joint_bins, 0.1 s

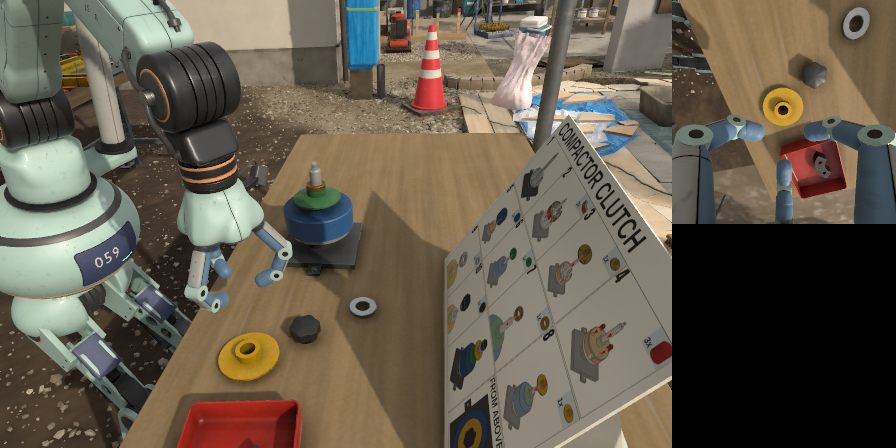R joints 17 30 83 4 58 8, 521 -163 124, 0 0 -100, 89 -46 0, 47, tips 0 -31 132, 27 16 133, -27 16 132. Torso joints 216. Base. Camera 837 -500 480, -38 76 -52, 91 42 -6

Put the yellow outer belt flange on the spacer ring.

128 132 130 129 122 130 84 128 128 128 128 128 128 128 128 128 128 128 128 128
